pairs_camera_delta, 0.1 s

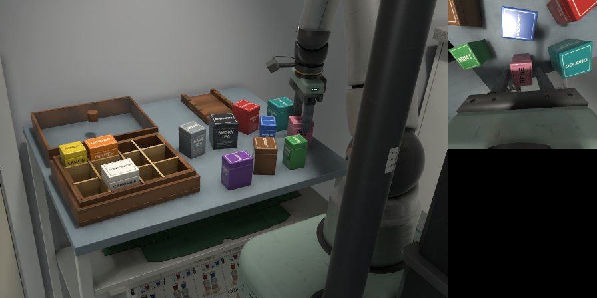R 191 -70 1242, -4 86 50, -20 -50 84, 56. Base. Camera 620, 4 -86 -50

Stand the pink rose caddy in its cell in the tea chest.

position x=+0 y=+0 z=+0 grip=-26 | base forward=+0 left=+0 turn_left=+0.0
